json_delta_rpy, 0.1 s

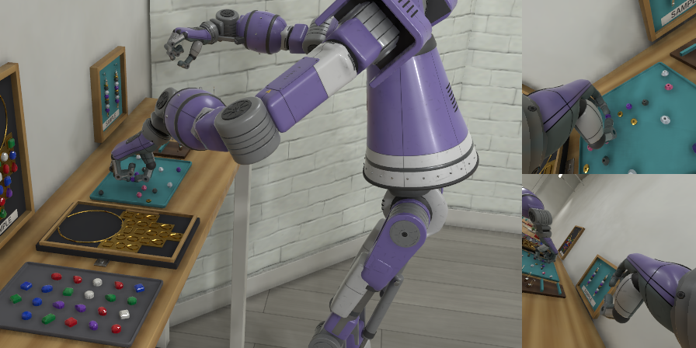R 614 -134 155, 26 62 -74, 30 68 67, 8, tips 17 31 106, 18 64 108, 6 43 74, -10 40 66. L 495 289 10, 0 0 -100, -96 -29 0, 1, tips 17 -34 106, 18 -58 107, 6 -44 70, -10 -40 62. Base. Camera -265 1495 729, 32 -84 -44, -93 -37 4

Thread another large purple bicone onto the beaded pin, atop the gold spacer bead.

{"left": {"position": {"x": 0.0, "y": -12.7, "z": 8.3}, "rotation": {"roll": -0.1, "pitch": -0.1, "yaw": -0.5}, "grip": 0.00}}
